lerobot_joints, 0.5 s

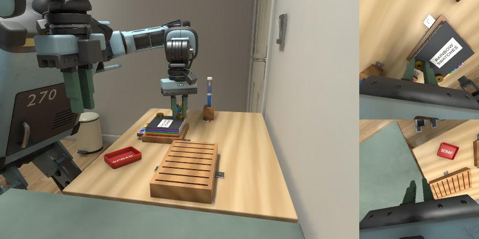R joints 148 48 -96 120 -67 93 -110, 414 -197 199, 0 1 -100, -2 100 1, 17. L joints 134 49 -106 123 94 -80 -159, 427 203 57, 0 0 -100, -79 -61 0, 22. Torso joints 357. Base. Camera 755 -526 320, -39 86 -33, 91 40 -2
{"right_j1.pos": 147.8, "right_j2.pos": 48.4, "right_j3.pos": -95.9, "right_j4.pos": 119.9, "right_j5.pos": -66.8, "right_j6.pos": 93.0, "right_j7.pos": -109.6, "right_grip.pos": 16, "left_j1.pos": 134.0, "left_j2.pos": 49.0, "left_j3.pos": -106.0, "left_j4.pos": 123.4, "left_j5.pos": 94.1, "left_j6.pos": -80.3, "left_j7.pos": -159.3, "left_grip.pos": 20, "t1.pos": 356.6, "forward.pos": 0.0, "left.pos": 0.0, "turn_left.pos": 0.0}

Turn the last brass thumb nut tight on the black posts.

{"right_j1.pos": 147.7, "right_j2.pos": 48.3, "right_j3.pos": -95.9, "right_j4.pos": 119.9, "right_j5.pos": -66.9, "right_j6.pos": 93.0, "right_j7.pos": -109.6, "right_grip.pos": 16, "left_j1.pos": 134.4, "left_j2.pos": 49.2, "left_j3.pos": -107.0, "left_j4.pos": 123.7, "left_j5.pos": 94.0, "left_j6.pos": -79.5, "left_j7.pos": -126.0, "left_grip.pos": 30, "t1.pos": 357.0, "forward.pos": 0.0, "left.pos": 0.0, "turn_left.pos": 0.0}
